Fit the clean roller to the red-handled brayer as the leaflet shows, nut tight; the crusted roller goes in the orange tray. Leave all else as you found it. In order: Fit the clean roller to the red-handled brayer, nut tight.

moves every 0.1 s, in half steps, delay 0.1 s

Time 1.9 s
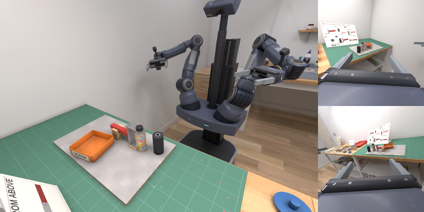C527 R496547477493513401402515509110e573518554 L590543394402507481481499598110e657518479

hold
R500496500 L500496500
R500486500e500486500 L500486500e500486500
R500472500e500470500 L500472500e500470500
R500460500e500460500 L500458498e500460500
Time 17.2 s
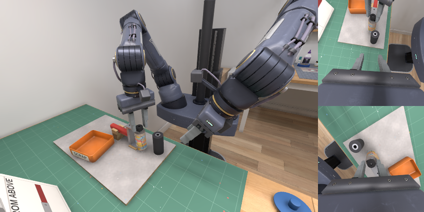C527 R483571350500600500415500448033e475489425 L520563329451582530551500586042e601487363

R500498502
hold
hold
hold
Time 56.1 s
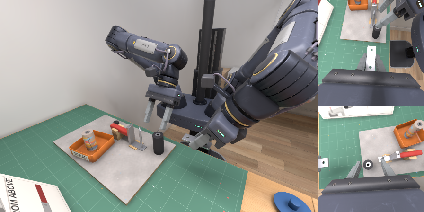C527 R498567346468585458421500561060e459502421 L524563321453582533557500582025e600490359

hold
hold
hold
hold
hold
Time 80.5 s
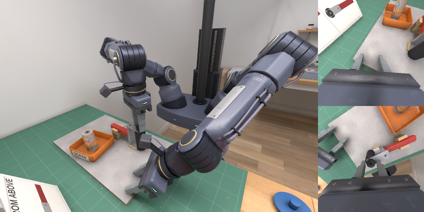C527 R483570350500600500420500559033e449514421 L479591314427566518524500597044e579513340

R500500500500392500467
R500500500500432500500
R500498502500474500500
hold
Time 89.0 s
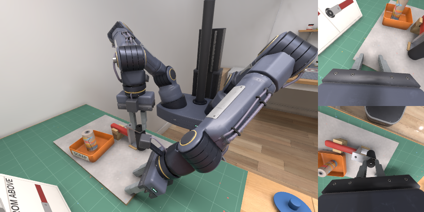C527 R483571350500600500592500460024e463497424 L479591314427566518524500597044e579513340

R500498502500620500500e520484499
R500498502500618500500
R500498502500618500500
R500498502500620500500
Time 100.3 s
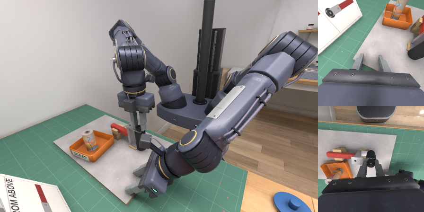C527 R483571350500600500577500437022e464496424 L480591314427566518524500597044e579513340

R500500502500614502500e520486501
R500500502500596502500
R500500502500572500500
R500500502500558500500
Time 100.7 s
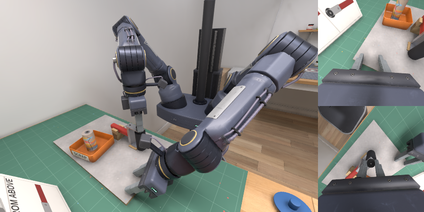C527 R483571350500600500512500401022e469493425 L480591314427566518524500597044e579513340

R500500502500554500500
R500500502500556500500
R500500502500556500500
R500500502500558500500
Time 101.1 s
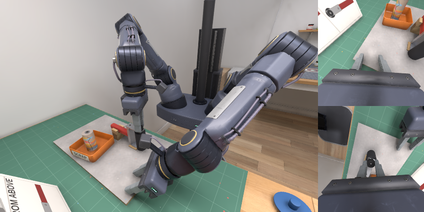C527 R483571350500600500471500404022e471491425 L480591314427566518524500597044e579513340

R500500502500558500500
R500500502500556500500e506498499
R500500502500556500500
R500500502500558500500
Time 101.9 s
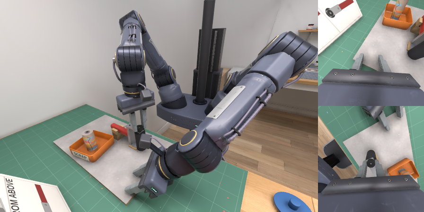C527 R483571350500600500416500446024e475489425 L480591314427566518524500597044e579513340

hold
hold
R502500502500502500510
hold
hold
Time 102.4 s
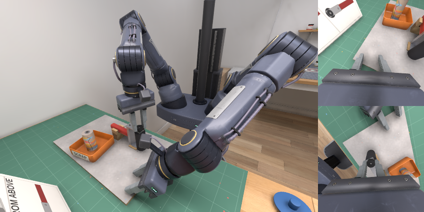C527 R483571350500600500415500447024e475489424 L479591314427566518524500597044e579513340

hold
R500496502
R500486502 L502496502
R498472502 L505480503
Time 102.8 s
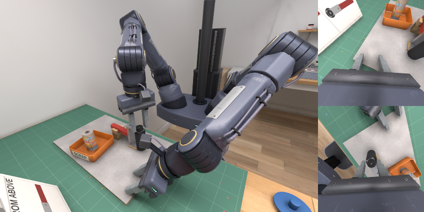C527 R483571350500600500415500448034e476489425 L480591314427566518524500597044e579513340

R497454507495500497500 L513452506500500498500
R496444511489500494526 L528430508499500494500e523456527
R492450515480500489500 L550424510496500488500
R492464515473500484500 L569428515495500485500
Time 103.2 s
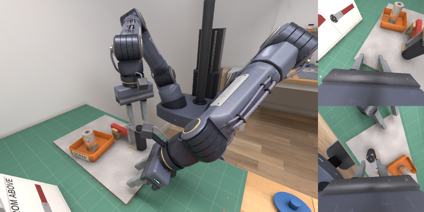C527 R482561351503600495415500448034e475485433 L484581315430569517524500597044e584503346

R491470518470500481500 L578430518497500482500
R491468520468500479500 L578432518497500482500
R489468520468500479500 L575438514495500485500
R489468520468500481500 L567446513496500487500
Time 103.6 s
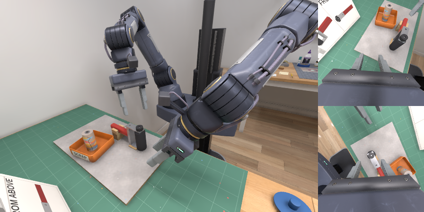C527 R480554355517595472415500448060e473482450 L500566318438577515523500597044e593491358

R489468518471500482500 L548460510498500488500
R491470518475500484500 L530474507
R492480513482500489500 L512488502499502496500
R495486507489500494500
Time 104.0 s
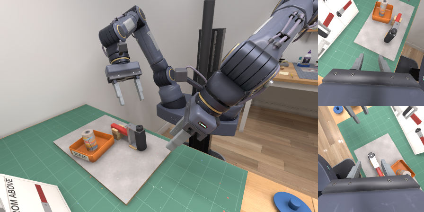C527 R478548359528584454415500448060e474480461 L509559320444581513523500597044e597487363

R499494504495500497500
R500498502498500498500
hold
hold
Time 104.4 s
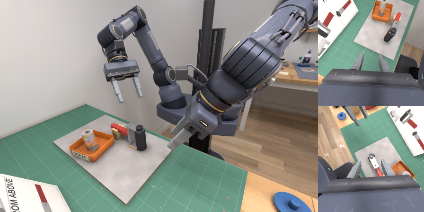C527 R477547359530582451415500448060e474480463 L509559319444582514524500597044e596487363

hold
hold
hold
R503500504 L501498504
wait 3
L500500500
hold
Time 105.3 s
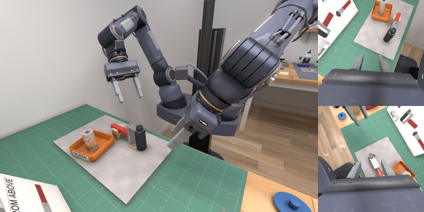C527 R477547359530582451415500448060e474480463 L509559320444582514524500597044e596487363

hold
hold
hold
hold
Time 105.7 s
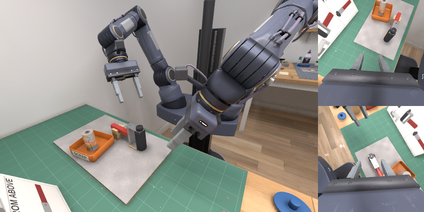C527 R477547359530582451415500448060e474480463 L509559319444582514524500597044e596487363

hold
hold
hold
hold
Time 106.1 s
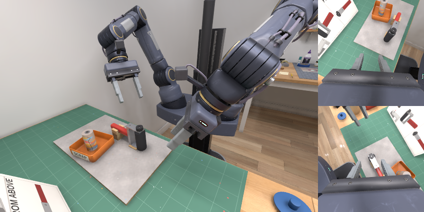C527 R477547359530582451415500448060e474480463 L509559319444582514524500597044e596487363

done
